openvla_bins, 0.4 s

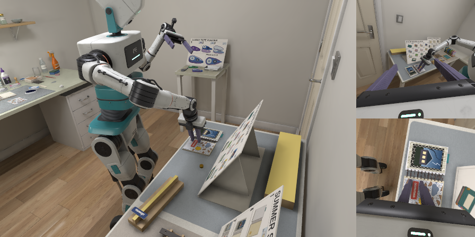R 95 110 1186, 20 69 70, 89 17 -42, 26. L 24 -418 1338, 39 71 -59, -81 -4 -59, 128. Base. Camera 704, -6 -87 -49

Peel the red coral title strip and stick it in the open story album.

127 123 123 128 128 128 0 128 128 128 128 128 128 255 128 128 128
